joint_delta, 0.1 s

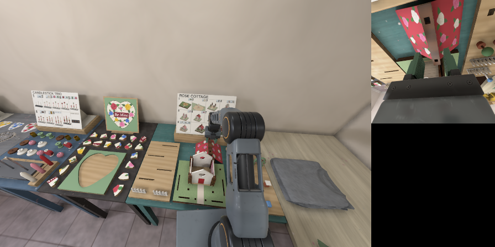R joints 3 40 90 0 50 6, 566 -28 134, -1 0 -100, -15 -99 0, 44. Torso joints 550. Base. Camera 24 163 766, 75 -3 -66, -4 -100 0

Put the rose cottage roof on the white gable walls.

R502527499498470500500 B500500500
